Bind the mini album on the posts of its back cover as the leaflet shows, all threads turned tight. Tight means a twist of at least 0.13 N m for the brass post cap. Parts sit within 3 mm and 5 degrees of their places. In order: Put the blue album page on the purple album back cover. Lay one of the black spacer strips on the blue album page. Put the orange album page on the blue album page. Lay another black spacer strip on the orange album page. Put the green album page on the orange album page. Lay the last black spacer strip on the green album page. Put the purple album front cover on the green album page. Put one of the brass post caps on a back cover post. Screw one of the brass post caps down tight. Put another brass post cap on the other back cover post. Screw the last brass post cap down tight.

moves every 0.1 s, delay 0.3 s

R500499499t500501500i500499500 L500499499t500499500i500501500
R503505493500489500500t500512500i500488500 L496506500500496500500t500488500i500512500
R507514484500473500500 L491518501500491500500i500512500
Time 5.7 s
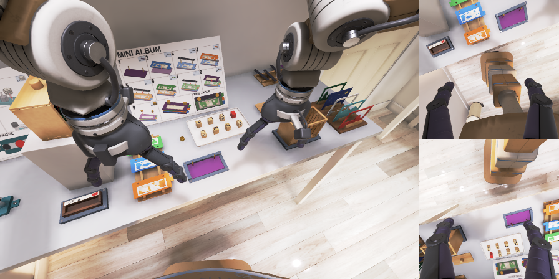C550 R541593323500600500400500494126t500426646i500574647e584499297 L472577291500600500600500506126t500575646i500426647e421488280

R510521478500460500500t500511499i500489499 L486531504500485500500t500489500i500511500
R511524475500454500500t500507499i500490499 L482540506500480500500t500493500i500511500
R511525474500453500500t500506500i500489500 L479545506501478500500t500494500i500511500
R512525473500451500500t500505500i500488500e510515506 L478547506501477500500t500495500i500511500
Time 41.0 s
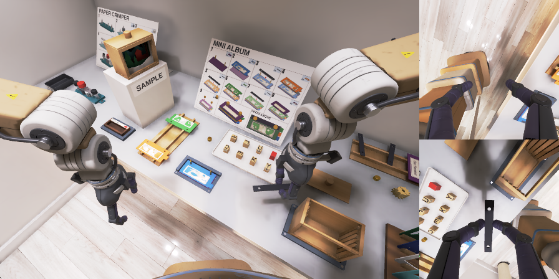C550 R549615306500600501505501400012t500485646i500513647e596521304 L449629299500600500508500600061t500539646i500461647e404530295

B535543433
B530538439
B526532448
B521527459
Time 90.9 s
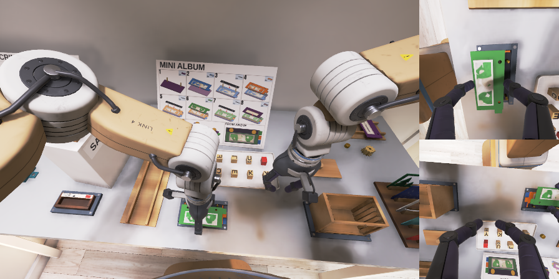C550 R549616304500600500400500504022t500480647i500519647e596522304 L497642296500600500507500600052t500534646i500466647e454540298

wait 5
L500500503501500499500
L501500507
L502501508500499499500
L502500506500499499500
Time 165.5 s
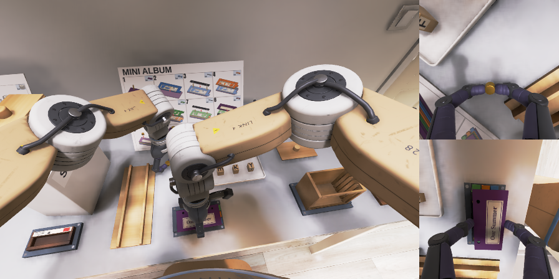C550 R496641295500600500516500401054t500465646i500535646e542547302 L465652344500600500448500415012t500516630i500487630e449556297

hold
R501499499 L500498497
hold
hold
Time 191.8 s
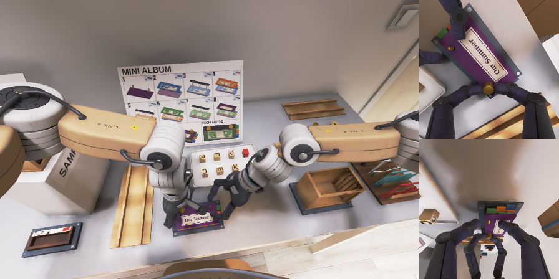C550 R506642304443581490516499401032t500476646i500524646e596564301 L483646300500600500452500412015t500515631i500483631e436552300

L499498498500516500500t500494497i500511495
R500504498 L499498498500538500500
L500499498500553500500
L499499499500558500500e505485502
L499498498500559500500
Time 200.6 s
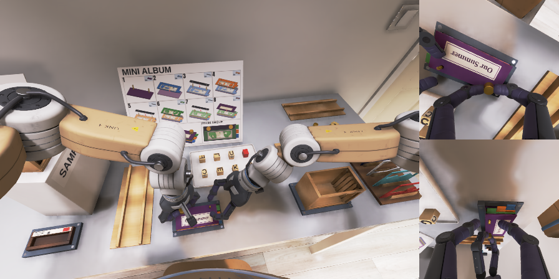C550 R506643304443581490516499401032t500476646i500524647e596564301 L483647300500600500413500450012t500514629i500486630e436552300

L499499498499559500500e507486501
Ri500504502 L499499499500557500500
R501505498 L498499498500558500500
L498499498500557500500
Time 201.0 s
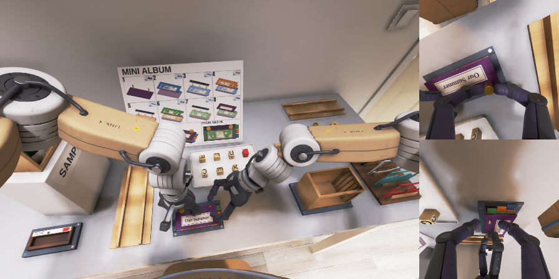C550 R506643304443581490516499401032t500476646i500525646e596564301 L483647300500600500404500529012t500514629i500486630e438547301

L498499499500558500500e505492500
Ri500505503 L498499499501558500500e503496500
L498499499501557500500e500500500
Ri500505503 L498499499500557500500e498501500
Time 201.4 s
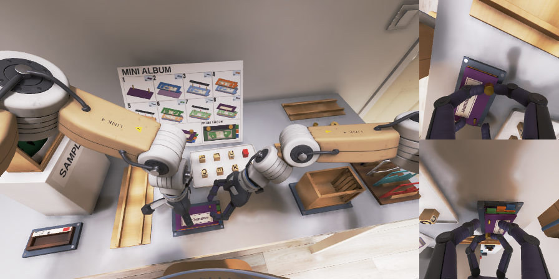C550 R506643303443581490516499401032t500476646i500524646e596564301 L483647300500600500456500590012t500515629i500486630e441542301

L498499499500557500500e500499500
L499499499500557500500e501500500
R500505499 L499499499500557500500e501500500
L499499499500556500500e499502500
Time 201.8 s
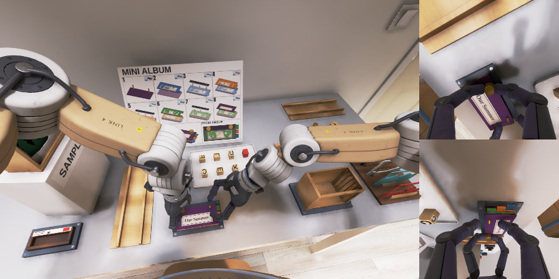C550 R506643304443581490516499401031t500476646i500524646e596564301 L483647300500600500536500593012t500515629i500486630e442541301

R500504499 L499499499500558500500e500502500
L499499499500558500500e499502500
L499499499500558499500e497500500
L499499499500558499500e498498500
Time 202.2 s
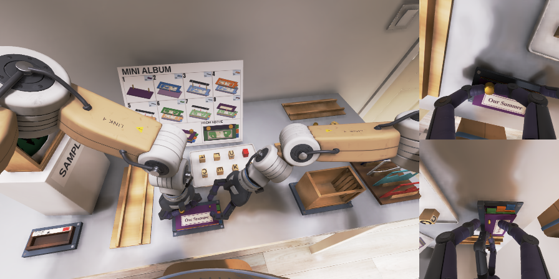C550 R506643304443581490516499401032t500476646i500524647e596564301 L483647300499600500592501538012t500515629i500487630e442541301

Ri500505502 L499499499500557500500e501501500
L499499499500558500500
L499499499500557500500
L499499499500542500500
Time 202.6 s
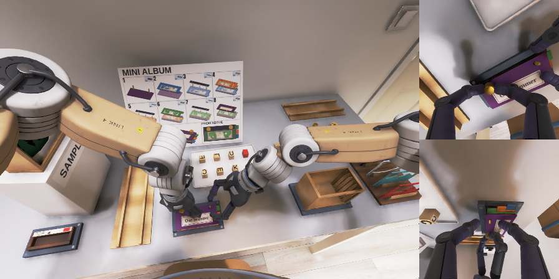C550 R506643304443581490516499401032t500476646i500524647e595564301 L483647300500600500591500458012t500515629i500487630e442541301

L499499499500520500500
hold
hold
Li500509496
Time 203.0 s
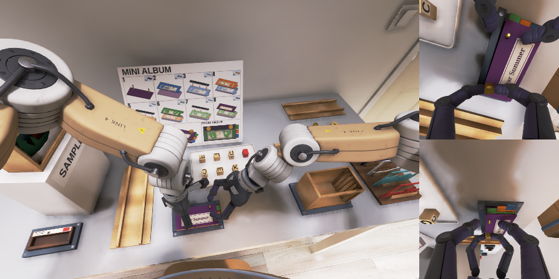C550 R506643304443581490516499401032t500476646i500524647e595564301 L483647300499600500545500411012t500515629i500487630e444538301

Lt500497499i500504498
Lt500501500i500499500
Lt500503500i500497500
Lt500505500i500496500
hold
Lt500502500
Li500498500
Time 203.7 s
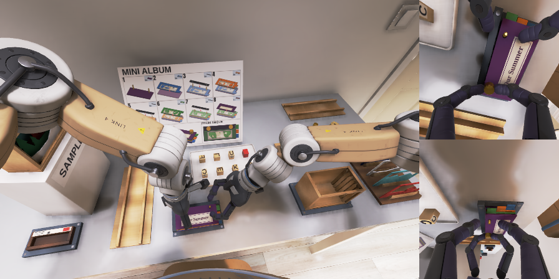C550 R506643304443581490516499401032t500476646i500524647e595564301 L483647300499600500544500410015t500517629i500485630e445538301

L500499499500499499500i500498500
L500499499500484499500t500500501
L499499498500462500500
L499499499500448500500
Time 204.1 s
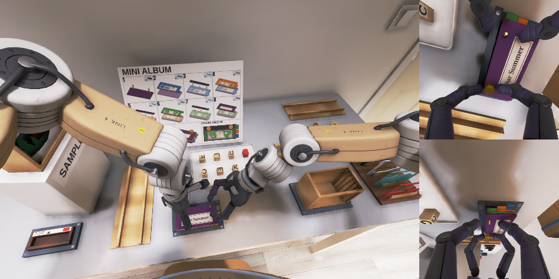C550 R506643304443581490516499401032t500476646i500524647e595564301 L483647300500600500544500410022t500520629i500482630e445538301

L499499499501444500500
L499499498501442500500
Ri500504501 L499499496500443500500
L499499493499443500500i500503499
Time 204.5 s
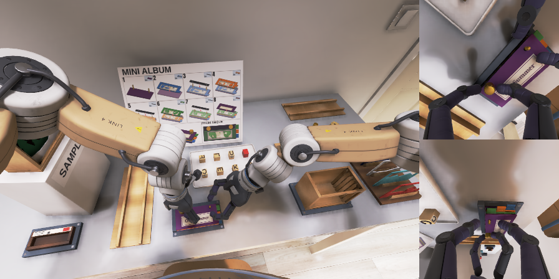C550 R506643304443581490516499401032t500476646i500524647e595564301 L483647300500600500585500447024t500520630i500479631e442541301

L499499490499443500500
L501500487499443499500
Ri500502502 L503499489500443499500
L500499499500442500500
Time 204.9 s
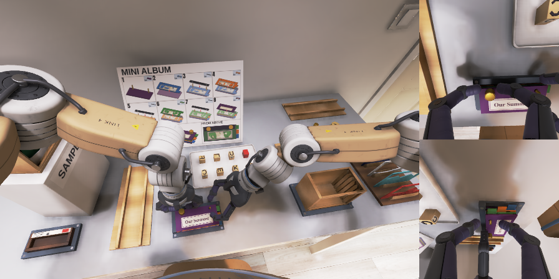C551 R506643303443581490516499401033t500476646i500526646e596564300 L482646301499600502597500526024t500520630i500480631e438546299

L499500502500442500500i500499500e500505499
R500505501i500505503 L500500501500442500500
Ri500505503 L500498500500443500500e502496501
L499499499500444500500
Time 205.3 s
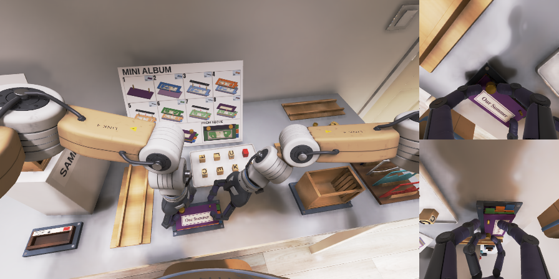C550 R506643304443581490516499401031t500476646i500523646e596564302 L483647300500600500547500588023t500520630i500481630e436552300

L499499499500442500500e501496501
R501505499 L499499499500442500500
R501504499 L499498499500444500500e501499500
L499499498500443500500e499500500
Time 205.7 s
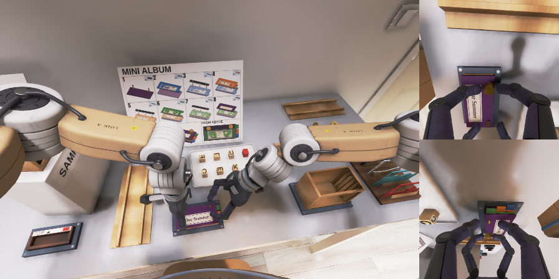C550 R506642304443581490516499401032t500476646i500524646e595564301 L483646300500600500468500595024t500520630i500480630e436552300

L499499499500442500500e501498500
L500499499500442500500
L500498499500443500500e500501500
L499499499501443500500e499501500
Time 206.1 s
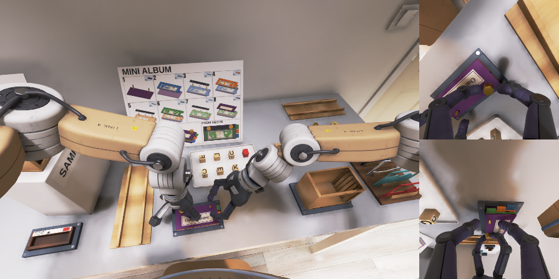C550 R506642304443581490516499401032t500476646i500524647e596564301 L483646300500600500409500541024t500520630i500480630e436552300

L500499499501442500500e500496501
L499499499500443499500e499500500
L499499499500443499500
L499498499500458500500
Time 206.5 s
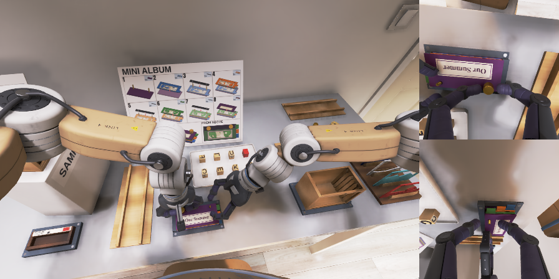C550 R506643304443581490516499401032t500476646i500524647e596564301 L483646300500600500408500462023t500520630i500480630e436553300

L499499499500482500500
L500499499500496500500
L500499499
Lt500498500i500502500
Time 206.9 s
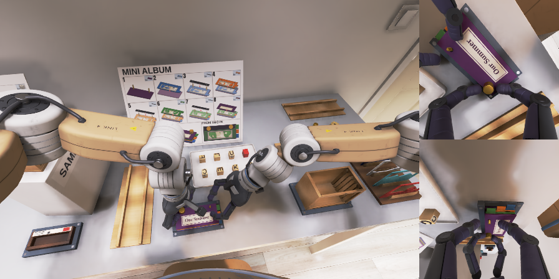C550 R506643304443581490516499401032t500476646i500524647e596564301 L483646300500600500451500413023t500520630i500480630e435554300

Lt500495500i500505500
hold
Lt500496500i500505500
Lt500497500i500499500
Lt500500499i500504498
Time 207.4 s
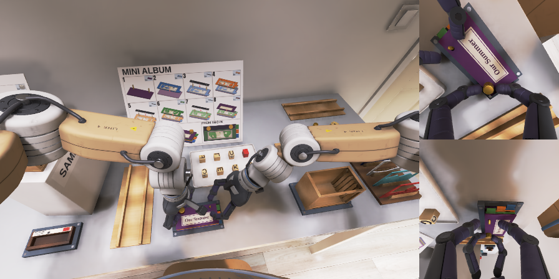C550 R506643304443581490516499401032t500476646i500524647e596564301 L483646300500600500452500412020t500518630i500482630e435555300

Lt500496496i500510494
Lt500493494i500516491
L499499499500501500500t500492495
L499498498500516500500t500491495i500515492
Ri500505501 L499498498500538500500e503490502
L499499498500552500500
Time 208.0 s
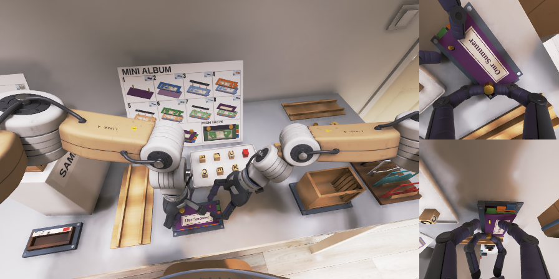C550 R506643304443581490516499401032t500476646i500524647e596564301 L483647300500600500452500412013t500515629i500485629e435555299

L500499498500557500500t500492496i500516492
Ri500504502 L499499498500557500500e506486502
L499499498500557500500
R501505498 L499499498500557500500
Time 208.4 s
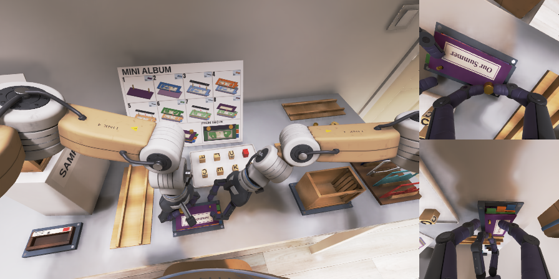C550 R506643304443581490516499401032t500476646i500524646e596564301 L483647300500600500413500450013t500514629i500485630e436552300

L499499498500557501500
L499499499500557501500e509486500
L498499499500558500500
L498499499500558500500
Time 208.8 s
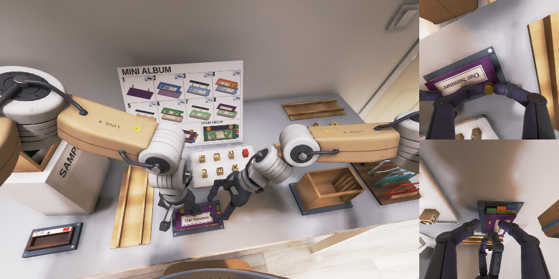C550 R506643303443581490516499401032t500476646i500524646e596564301 L483647300500600500404500529012t500514629i500486630e438547301

L498499499500556500500e504493500
Ri500504503 L498499499500558500500e501496500
L498499499500557500500e500499500
Ri500505503 L498499499501557500500e499501500
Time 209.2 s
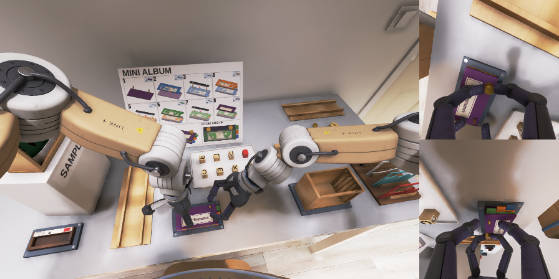C550 R506644304443581490516499401032t500476646i500524646e595565301 L483648300500600500456500590012t500515630i500486630e442542301

L498499499501557500500e499501500
R500505499 L498499499500557500500e497502500
L499499499500557500500
R500504499 L499499499500556500500e501500500
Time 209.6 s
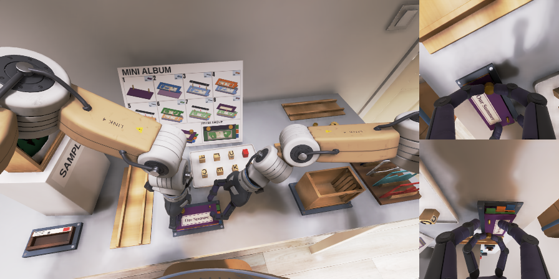C550 R506643304443581490516499401031t500476646i500524647e595564301 L483647300500600500536500593012t500515630i500486630e442541301

L499499499500558500500e500501500
L499499499500557500500e498502500
L499499499500557500500e498503500
Ri500505502 L499499499500557500500
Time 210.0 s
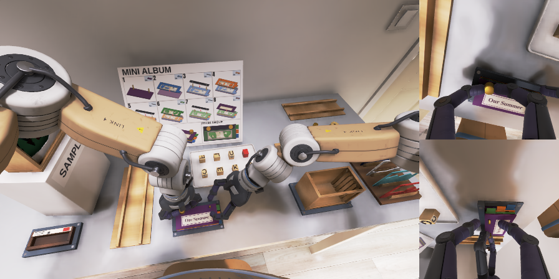C550 R506642304443581490516499401032t500476646i500524647e595564301 L483647300500600500593501538012t500515630i500486630e443540301

L499499499500558499500e497500500
L499499499500558499500
L499499499500556500500
L499499499500541500500
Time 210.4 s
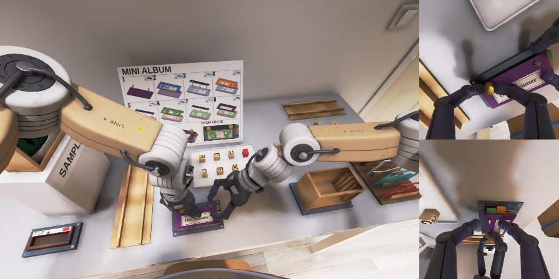C550 R506642304443581490516499401032t500476646i500524647e596564301 L483646300499600500591501458012t500515630i500486630e443540301

L500499499500519500500
hold
hold
Lt500494497i500509495
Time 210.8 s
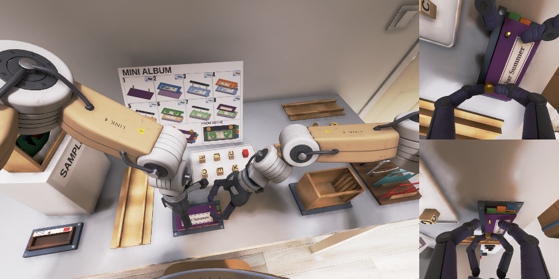C550 R506643304443581490516499401032t500476646i500524647e596564301 L482647300500600500545500411011t500515630i500487630e444539301

Lt500499499i500503499
Lt500502500i500499500
Lt500504500i500497500
Lt500505500i500496499
hold
Ri500504501 Lt500502500i500498500
hold
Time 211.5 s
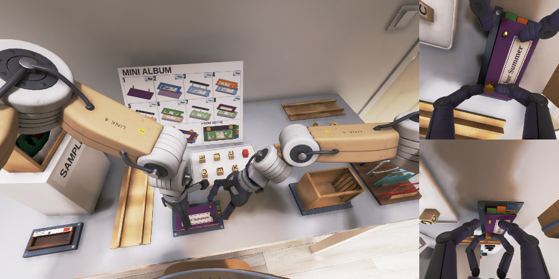C550 R506643304443581490516499401032t500476646i500524647e596564301 L483647300500600500544500410016t500517630i500485630e445538301

L499499499500493500500
L499499499500473500500
R501505498 L499499499500454499500
Ri500504502 L499499499501444500500i500499500
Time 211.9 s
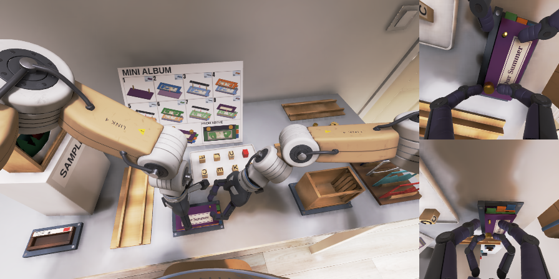C550 R506643304443581490516499401032t500476646i500524646e595564301 L483647300500600500545500410022t500520630i500482630e445538301

L499499499500443500500
L500499499500443500500
L500499499500443500500
L500499499501443500500
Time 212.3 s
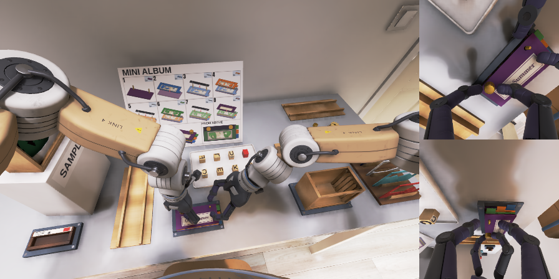C550 R506643304443581490516499401032t500476646i500524646e596564301 L483647300500600500585500448022t500520630i500482630e441542301

Ri500505503 L499499499501443500500
L499499499500443500500
L499499499500443500500
L499499499500443500500
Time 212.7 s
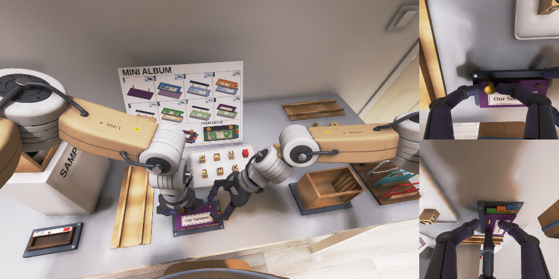C550 R506643304443581490516499401032t500476646i500524646e596564301 L483647300500600500596500527023t500520630i500481630e438548301

L499499499500443500500e501502500
Ri500505503 L499499499500443500500
L500498499500443500500e502497501
L500499499500444500500
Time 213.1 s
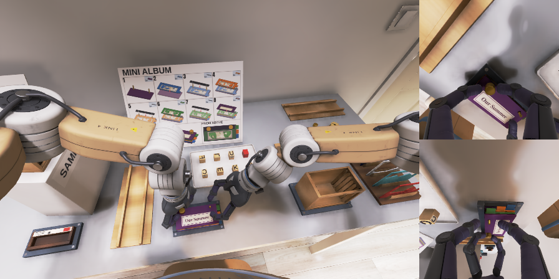C550 R506643304443581490516499401032t500476646i500524646e596564301 L483647300500600500547500589023t500520630i500481630e435554300

R500504499 L500499499500443500500e502496501
Ri500506503 L499499499500442500500
L499498499500443500500e501499500
L499499499500442500500e500499500
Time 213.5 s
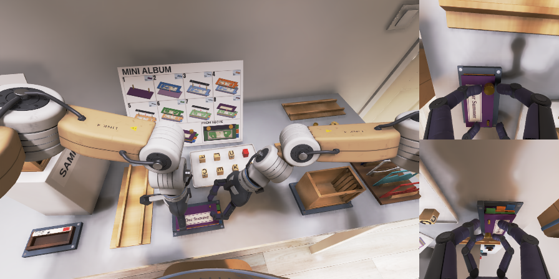C550 R506642304443581490516499401031t500476646i500523647e596564301 L483646300500600500468500595023t500520630i500481630e436553300

L499499499500442500500e501498500
L499499499500443500500e499501500
Ri500506502 L499498499500444500500e500500500
L499499499500443500500e499500500
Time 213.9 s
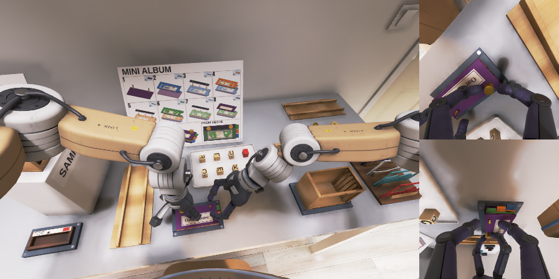C550 R506642304443581490516499401032t500476646i500524647e596564301 L483646300500600500408500540023t500520630i500481630e436552300

L499499499501443500500e500499500
L499499499501443500500e499501500
Ri500506502 L500498499500449499500
L500499499500470499500
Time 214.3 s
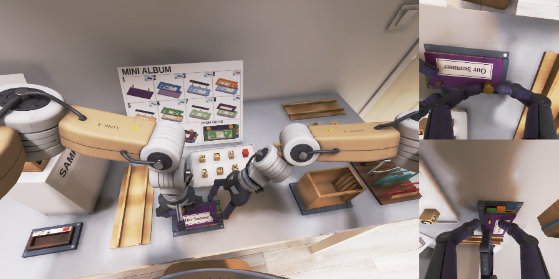C550 R506642304443581490516499401032t500476646i500524647e596564301 L483646300500600500408500461023t500520630i500481630e436553300

L499499499500489500500
Ri500506502
hold
hold
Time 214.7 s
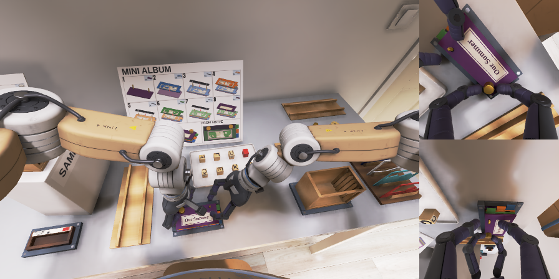C550 R506642304443581490516499401032t500476646i500524647e596564301 L483646300500600500452500412023t500520630i500481630e435554300

L500500499
hold
L499501499
hold
L499499499
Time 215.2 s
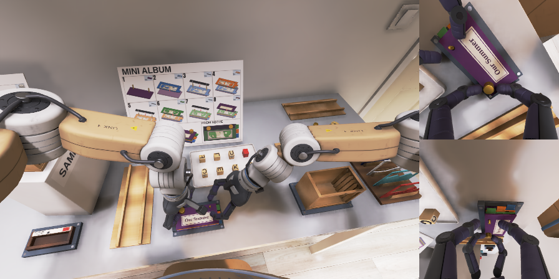C550 R506642304443581490516499401032t500476646i500524647e596564301 L483646300500600500453500412023t500520630i500481630e436554300

Lt500500501i500499501
Ri500506502
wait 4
L499499499
L498498499
hold
hold
hold
Lt500495500i500505500
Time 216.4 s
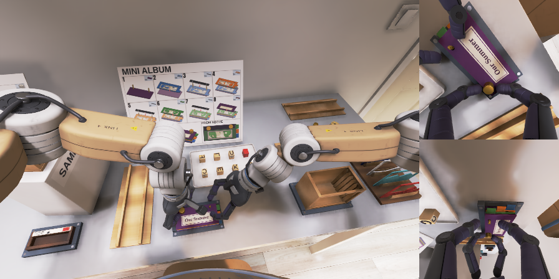C550 R506642304443581490516499401032t500476646i500524646e596564301 L482646300500600500453500412023t500520630i500480631e435554300

hold
Lt500495500i500505500
Lt500497500
Lt500502499i500501499
Ri500505502 Lt500496496i500511494
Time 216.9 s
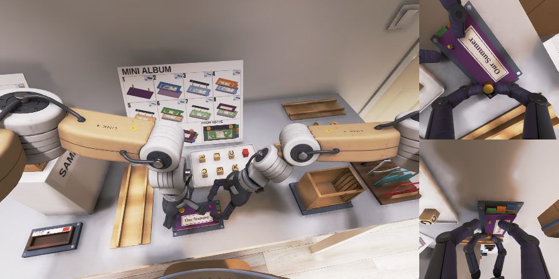C550 R506642304443581490516499401032t500476646i500524646e596564301 L482646300500600500453500412016t500516630i500483631e435554300

Lt500490492i500520487
Lt500485490i500525482
L499498498500507500500i500524483
L499498498500520500500t500485491i500525483
L499498498500531500500
L499498498500535500500
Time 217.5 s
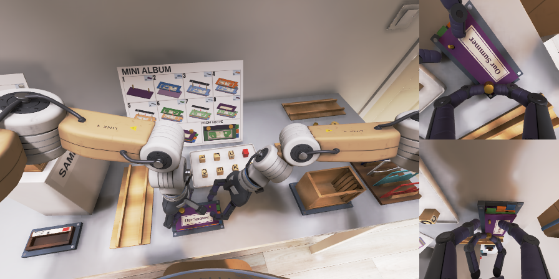C550 R506642303443581490516499401032t500476646i500524646e596564301 L482646300500600500452500412012t500514628i500486630e435554299

L499499498500535500500t500486491i500526482
L499499498500535500500
L499499497500536500500e504489502
L499499497500535500500
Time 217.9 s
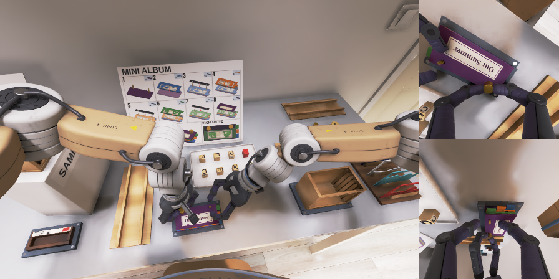C550 R506642303443581490516499401032t500476646i500524646e596564301 L482646300500600500421500439012t500514629i500485630e436552300

L499499497500535500500
L499499497500536500500
L498499497500530501500
L498499497500522501500
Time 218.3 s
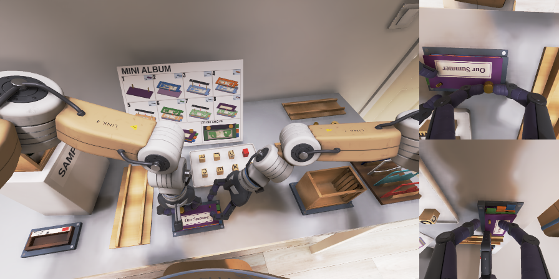C550 R506642303443581490516499401032t500476646i500524646e596564301 L483646300500600501402500483012t500514629i500485630e437548300

L498499497500515500500
L498499497500513500500
L498499497500512500500
L498499497500512501500
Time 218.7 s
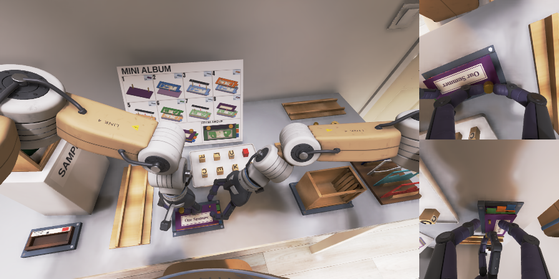C550 R506642303443581490516499401032t500476646i500524646e596564301 L483646300500600501402500519012t500514629i500485631e438546301

Ri500504502 L498499497499512501500
L497499497499513500500
L497499497500513500500
L497499497501512500500
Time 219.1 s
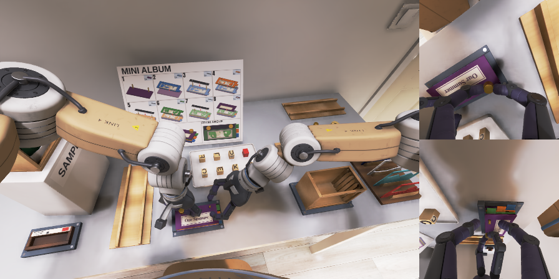C550 R506642303443581490516499401032t500476646i500524646e596564301 L483646300500600501406500535012t500514629i500485631e439545301

L497499497500512501500
L497499497500512501500
L497499497500517500500e503493500
L497499497500526500500
